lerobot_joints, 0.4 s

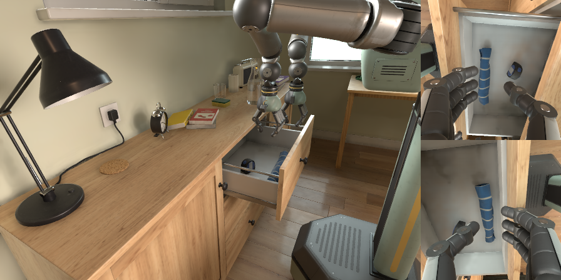R joints 99 21 -118 126 -64 -8 12, 362 -81 236, 1 1 -100, -100 1 -1, 35, tips 0 -27 145, 23 25 147, 0 25 146, -23 25 146. L joints 104 30 -118 123 -67 -1 0, 412 132 266, -1 1 -100, 100 0 -1, 40, tips 0 30 145, 23 -28 146, 0 -28 146, -23 -28 146. Torso joints 692. Base. Camera 131 1030 667, 48 -77 -43, -86 -50 -6
{"right_j1.pos": 99.4, "right_j2.pos": 20.5, "right_j3.pos": -118.2, "right_j4.pos": 126.4, "right_j5.pos": -64.3, "right_j6.pos": -7.9, "right_j7.pos": 12.3, "right_grip.pos": 28, "right_thumb_x.pos": 0.0, "right_thumb_y.pos": -27.4, "right_thumb_z.pos": 144.6, "right_index_x.pos": 23.0, "right_index_y.pos": 24.5, "right_index_z.pos": 146.7, "right_middle_x.pos": 0.0, "right_middle_y.pos": 25.2, "right_middle_z.pos": 146.4, "right_ring_x.pos": -23.0, "right_ring_y.pos": 25.0, "right_ring_z.pos": 146.5, "left_j1.pos": 103.9, "left_j2.pos": 30.2, "left_j3.pos": -117.7, "left_j4.pos": 122.8, "left_j5.pos": -66.6, "left_j6.pos": -0.6, "left_j7.pos": -0.5, "left_grip.pos": 32, "left_thumb_x.pos": 0.0, "left_thumb_y.pos": 30.0, "left_thumb_z.pos": 144.8, "left_index_x.pos": 23.0, "left_index_y.pos": -28.1, "left_index_z.pos": 146.5, "left_middle_x.pos": 0.0, "left_middle_y.pos": -28.1, "left_middle_z.pos": 146.4, "left_ring_x.pos": -23.0, "left_ring_y.pos": -27.9, "left_ring_z.pos": 146.5, "t1.pos": 691.6, "forward.pos": 0.0, "left.pos": 0.0, "turn_left.pos": 0.0}

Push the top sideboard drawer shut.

{"right_j1.pos": 98.7, "right_j2.pos": 18.6, "right_j3.pos": -119.1, "right_j4.pos": 139.7, "right_j5.pos": -64.9, "right_j6.pos": -12.1, "right_j7.pos": 26.0, "right_grip.pos": 12, "right_thumb_x.pos": 0.0, "right_thumb_y.pos": -16.9, "right_thumb_z.pos": 144.6, "right_index_x.pos": 23.0, "right_index_y.pos": 14.3, "right_index_z.pos": 146.8, "right_middle_x.pos": 0.0, "right_middle_y.pos": 14.8, "right_middle_z.pos": 146.4, "right_ring_x.pos": -23.0, "right_ring_y.pos": 14.4, "right_ring_z.pos": 146.5, "left_j1.pos": 112.0, "left_j2.pos": 41.2, "left_j3.pos": -117.7, "left_j4.pos": 124.7, "left_j5.pos": -70.8, "left_j6.pos": 6.6, "left_j7.pos": -9.5, "left_grip.pos": 32, "left_thumb_x.pos": 0.0, "left_thumb_y.pos": 29.9, "left_thumb_z.pos": 144.7, "left_index_x.pos": 23.0, "left_index_y.pos": -28.6, "left_index_z.pos": 146.4, "left_middle_x.pos": 0.0, "left_middle_y.pos": -28.3, "left_middle_z.pos": 146.4, "left_ring_x.pos": -23.0, "left_ring_y.pos": -27.8, "left_ring_z.pos": 146.5, "t1.pos": 691.5, "forward.pos": 0.0, "left.pos": -0.1, "turn_left.pos": 0.0}
